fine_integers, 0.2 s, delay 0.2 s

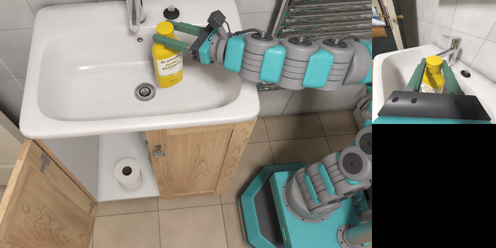R 508 -284 852, 78 -58 -22, -60 -80 0, 40. Camera 517 259 1420, -5 -46 -89, -99 10 1
50778,-28391,85193,20730,-6949,16639,3999

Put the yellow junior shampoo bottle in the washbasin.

50694,-29476,79963,21110,-6522,16758,3054
